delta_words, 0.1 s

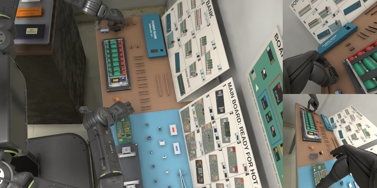R -74 1204 439, 0 100 0, 65 0 76, 81, tips 13 -10 103, 18 89 104, 3 90 105, -10 90 102, -24 88 86. L -90 1258 866, 0 100 0, -95 -1 -31, 14, tips 13 -20 104, 13 -57 105, 5 -37 54, -8 -33 49, -18 -34 44. Base. Camera 2140, 1 92 40, 100 -1 0

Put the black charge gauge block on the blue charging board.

R right 0t500500500i500500500m500500500r500500500l500500500 L up 36 near 14 cw 1 close 14t501489497i502512497m500499499r500499499l500500500 B500500500
